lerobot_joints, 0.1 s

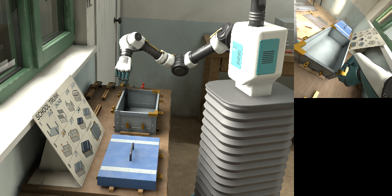R joints 34 39 94 74 -103 -51, 500 -342 160, 2 1 -100, 37 93 1, 3, tips 15 33 124, 16 57 125, 7 45 63, -10 42 56, -22 42 51. Torso joints 311. Base. Camera 876 1268 765, -27 -88 -38, -96 28 4
{"j1.pos": 34.3, "j2.pos": 38.6, "j3.pos": 94.4, "j4.pos": 74.5, "j5.pos": -102.9, "j6.pos": -51.2, "grip.pos": 3, "thumb_x.pos": 15.2, "thumb_y.pos": 33.1, "thumb_z.pos": 124.1, "index_x.pos": 15.9, "index_y.pos": 57.0, "index_z.pos": 125.4, "middle_x.pos": 6.8, "middle_y.pos": 44.5, "middle_z.pos": 62.8, "ring_x.pos": -10.4, "ring_y.pos": 42.0, "ring_z.pos": 56.5, "little_x.pos": -21.9, "little_y.pos": 41.8, "little_z.pos": 51.3, "t1.pos": 311.2, "forward.pos": 0.0, "left.pos": 0.0, "turn_left.pos": 0.0}

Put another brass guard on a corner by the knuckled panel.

{"j1.pos": 31.7, "j2.pos": 40.1, "j3.pos": 97.4, "j4.pos": 76.5, "j5.pos": -101.6, "j6.pos": -49.3, "grip.pos": 0, "thumb_x.pos": 16.3, "thumb_y.pos": 46.8, "thumb_z.pos": 120.1, "index_x.pos": 18.1, "index_y.pos": 43.0, "index_z.pos": 120.3, "middle_x.pos": 6.7, "middle_y.pos": 44.5, "middle_z.pos": 62.6, "ring_x.pos": -10.4, "ring_y.pos": 41.5, "ring_z.pos": 57.0, "little_x.pos": -21.3, "little_y.pos": 41.3, "little_z.pos": 51.5, "t1.pos": 311.2, "forward.pos": 0.0, "left.pos": 0.0, "turn_left.pos": 0.0}
